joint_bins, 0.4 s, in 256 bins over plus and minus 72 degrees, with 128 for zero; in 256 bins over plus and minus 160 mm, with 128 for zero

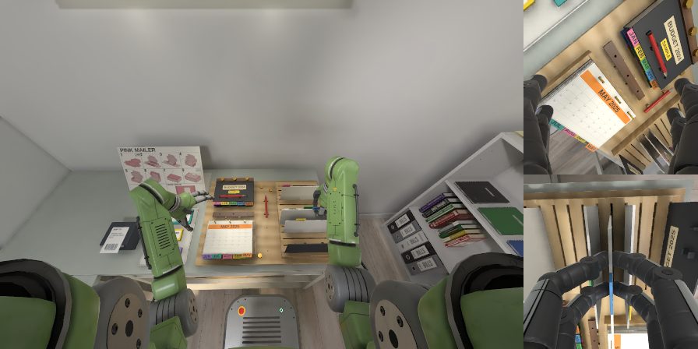R joints 8 -26 75 65 119 148 -68, 453 -249 213, 1 -1 -100, -100 0 -1, 0, tips 19 -6 145, 18 6 146, -18 6 145, -18 -6 145. L joints 20 -27 54 94 147 137 -100, 450 252 220, 30 -21 -93, 75 -54 37, 126, tips 18 74 147, 18 -74 147, -18 -74 147, -18 74 147. Torso joints 824. Base. Camera 110 -2 866, 63 -1 -77, -1 -100 0

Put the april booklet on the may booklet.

104 123 134 135 119 138 144 0 128 128 128 128 128 128 128 128 128 128 128 128 128 128 128 128 128 128 128 255 128 128 128 128 128 128 128 128 128 128 128 128 128 128 128 128
